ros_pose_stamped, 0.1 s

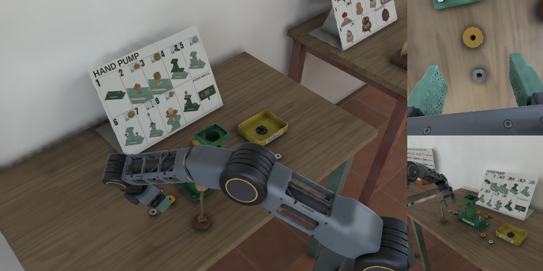R 632 -23 71, -17 -44 -88, -93 36 0, 76. Camera 161 577 1009, 34 -64 -69, -88 -47 0
pose: {position: {x: 0.6321, y: -0.0234, z: 0.0714}, orientation: {x: 0.550, y: -0.798, z: 0.138, w: 0.204}}
gripper: {position: 0.0759}

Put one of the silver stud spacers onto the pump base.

pose: {position: {x: 0.6402, y: -0.0019, z: 0.0453}, orientation: {x: 0.544, y: -0.792, z: 0.158, w: 0.229}}
